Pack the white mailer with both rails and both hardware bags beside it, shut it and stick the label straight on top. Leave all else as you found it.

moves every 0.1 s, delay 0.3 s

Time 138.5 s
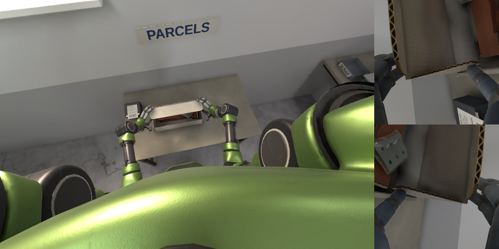C568 R526705365429536561473407523089t500447646i512554647m488552647e554652251 L443705348542536584484593468089t500553646i512446647m488448647e450652227 E488569

Ri500496500 Li500504500
hold
R501503497497499497500i500496500 L501503497497501502500i500504500
R502507493493497492500 L501508494491503505500
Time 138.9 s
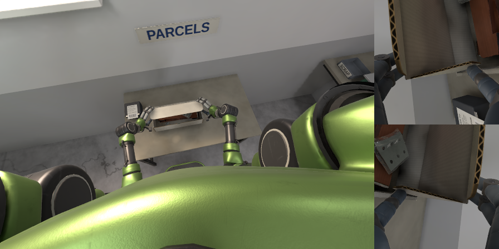C568 R526705364429536561472407523088t500447646i512554646m488552647e555652250 L443705348542536584484593468089t500553645i512446646m488448647e450652226 E488569

R504513489488495486500i500495501 L501513489484506509500t500500501
R506517487484492480500 L500517486478508512500i500504501
R508519486482490476500 L498518484474511515500i500504501
R510518486482487474500 L496518483473513517500
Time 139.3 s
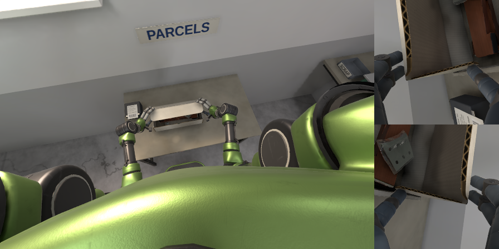C568 R527708363431545556465411528088t500447646i512553646m488552647e555652251 L444708346542545579479589461088t500553645i512448646m488448647e450652228 E488569

R511517487483486474500 L495516484474514518500
R510515488485486475500 L495516485477514518500i500502500
R508515490488488478500 L496515488481512516500
R506516491492489483500 L498516490486510512500i500501500
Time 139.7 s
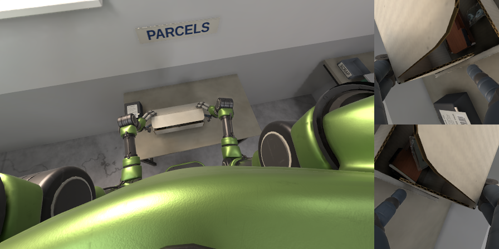C568 R530715357442573535437432538087t500447646i512552647m488552647e555652258 L443715340541573555457569441087t500553646i512449647m488448647e447652236 E488569

R504509496495493490500 L498508495492506507500
R501495503499496497500 L498494502498502502500
R499480512501500503500i500498500 L497478511502496498500i500501500
R498467521503502506500i500501500 L495464520506491495500i500499500
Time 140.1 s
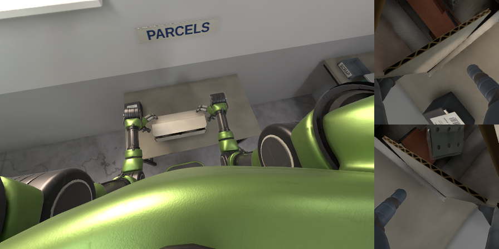C568 R533720354455587519420451535087t500447646i512551647m488552647e554652264 L441720336534587536440549437087t500553646i512450647m488448647e446652242 E488569

R498461531504501508500i500502500 L492456526509487493500i500498500
R498460540504498509500i500503500 L489452531512483492500
R497463547504495510500 L490448525514480491500t500493500i500508500m500508500
R493467553504492510500 L492442512516478491500t500489500i500511500m500512500
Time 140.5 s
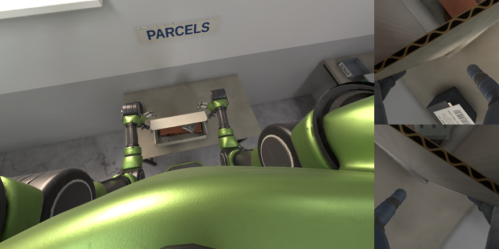C568 R532712361451585522423447534086t500447646i512550647m488552647e554652269 L440711342534584543447555435087t500553646i512450647m488448647e445652245 E488569

R488472556503490510500 L497437497518477491500t500489500i500511500m500512500
R484475558503489509500 L503435487519476492500t500489500i500505500m500510500
R477479555503487509500 L516442485516476494500t500495500i500505500m500505500
R468484549503485508500 L536456489511477496500t500496500i500505500m500504500
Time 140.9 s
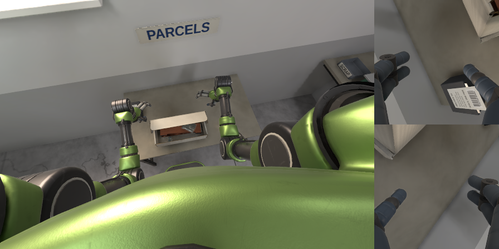C568 R530700377440578520427437526087t500447646i512552647m488552647e554649284 L437692348529571564470570436069t500544646i512458647m488458647e446652240 E488569

R456492536503483507500 L554473496504478498500t500495499i500506499m500504499
R446501518502483505500 L565487501499480499500t500498500i500503500m500501500
R439508501502483503500 L568496504496483499500i500501500
R436511491502483502500 L568501505496486500500t500501500
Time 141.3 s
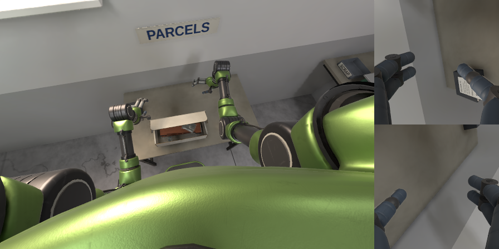C568 R519695395430571511430429512087t500447646i512552647m488552647e552640305 L446675345512560579491580441057t500538646i512463647m488464647e447652229 E488569

R436513486502483502500 L566505505496489500500
R437513485501484502500 L563509506
R439516483501487502500 L555510507
R443517482501491501500 L544510507
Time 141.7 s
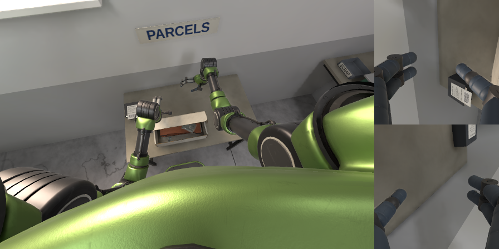C568 R498698394427568498432427497087t500447646i512552647m488552647e545636310 L469675347497563577502577437056t500537646i512464647m488464647e447652236 E488569

R451518481 L529507504
R462514484 L515504501
R475510487500499500500
L501499499
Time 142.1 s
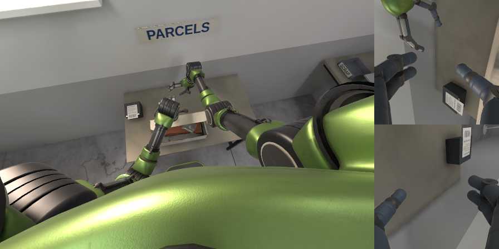C568 R479704388427567489434426487087t500447646i512552647m488552647e536632312 L485678350495564576504577436056t500537645i512464647m488464647e451652243 E488569

hold
hold
hold
R502501491500500499500 L503499491
